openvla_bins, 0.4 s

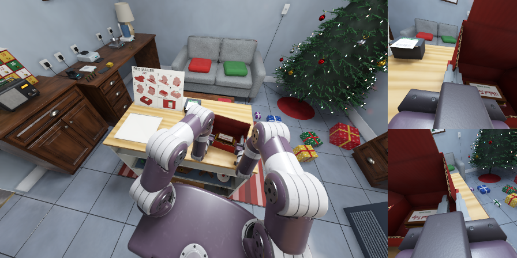R 303 58 771, 30 -64 71, 95 24 -19, 20. L 107 -8 830, 38 -63 67, 92 31 -24, 2. Base. Head 21 52. Camera 1544, 0 -62 -78

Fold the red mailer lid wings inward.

147 130 97 103 155 103 61 128 128 128 128 128 128 1 128 128 128 128 128
